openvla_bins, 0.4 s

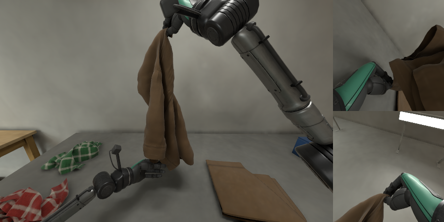R 3 -263 354, -41 -3 91, -10 -99 -8, 0, tips 15 36 124, 22 50 125, 5 49 126, -12 47 122, -28 88 110. L -15 231 475, 99 2 12, 12 -12 -99, 0, tips 14 -45 124, 23 -49 125, 8 -50 125, -12 -47 122, -28 -49 109. Base. Head 0 8. Camera 490, 0 -95 -31

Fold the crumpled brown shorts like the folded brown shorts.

130 128 128 128 128 128 0 128 128 128 128 128 128 128 128 128 128 128 128 128 128 128 125 126 128 128 128 128 0 128 128 128 128 128 128 128 128 128 128 128 128 128 128 128 128 128 128 128 128
